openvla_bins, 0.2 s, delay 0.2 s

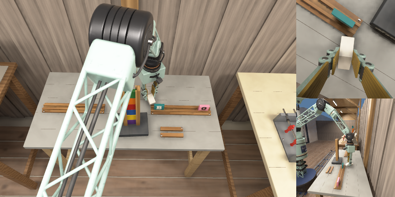R 7 -22 1199, -3 57 82, -91 33 -27, 35. Base. Camera 1017, 4 -57 -82

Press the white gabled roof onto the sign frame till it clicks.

129 118 112 128 127 127 32 128 128 128
